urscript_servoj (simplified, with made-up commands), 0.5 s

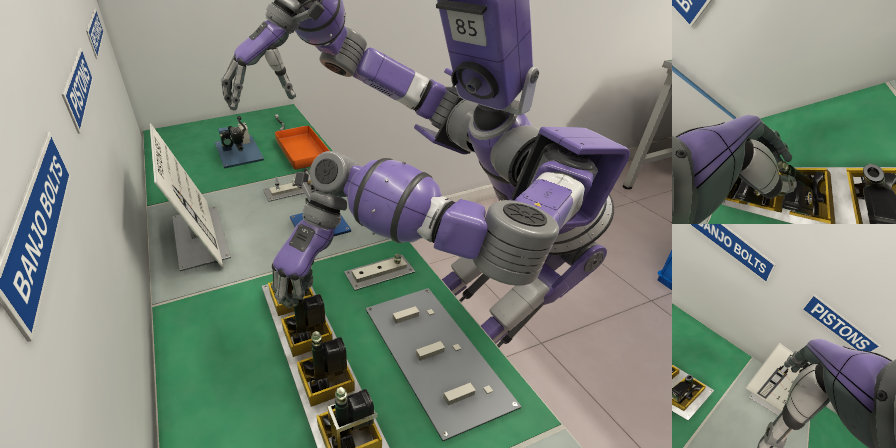R joints 155 27 -70 73 -102 104 -136, 586 -121 1182, 0 0 -100, 100 0 0, 96, tips 15 -12 123, 21 106 124, 4 106 125, -13 107 122. L joints 138 38 -91 95 64 -93 86, 624 172 933, 0 -1 -100, -86 -51 1, 21, tips 15 -29 125, 24 -65 125, 6 -65 125, -10 -40 66. Torso joints 276. Base. Camera 733 726 1491, -26 -76 -59, -94 35 -4
right: servoj([2.7029, 0.4699, -1.2211, 1.2792, -1.7759, 1.8076, -2.3786])
right: rq_move(0)
right: set_thumb([0.015, -0.012, 0.123])
right: set_index([0.021, 0.106, 0.124])
right: set_middle([0.004, 0.106, 0.125])
right: set_ring([-0.013, 0.107, 0.122])
left: servoj([2.4063, 0.6617, -1.5969, 1.6656, 1.1086, -1.6172, 1.4988])
left: rq_move(200)
left: set_thumb([0.015, -0.029, 0.125])
left: set_index([0.024, -0.065, 0.125])
left: set_middle([0.006, -0.065, 0.125])
left: set_ring([-0.010, -0.040, 0.066])
set_torso([0.276])
set_base([0.000, 0.000, 0.0000])

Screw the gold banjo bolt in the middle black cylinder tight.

right: servoj([2.7017, 0.4686, -1.2214, 1.2791, -1.7765, 1.8066, -2.3776])
left: servoj([2.5393, 0.2241, -1.9656, 1.0204, 1.5661, -1.9563, 2.3154])
left: rq_move(199)
left: set_index([0.023, -0.065, 0.125])
left: set_middle([0.006, -0.065, 0.126])
set_base([0.000, 0.000, 0.0001])
